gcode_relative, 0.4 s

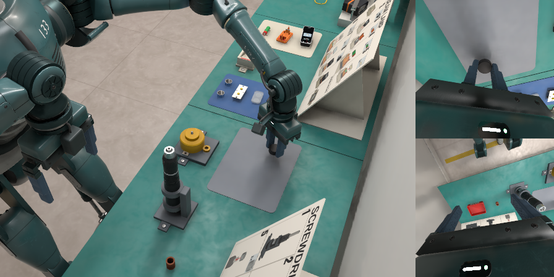R 323 -142 1088, 0 0 -100, 0 100 0, 110. L 566 298 840, 1 1 -100, -87 50 0, 29. Base. Camera 758 -466 1692, -31 61 -73, 89 46 1

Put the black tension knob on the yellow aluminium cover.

T2 G91 G1 X-65.4 Y-22.5 Z24.5 A-0.2 B-0.1 C14.6 S0.1
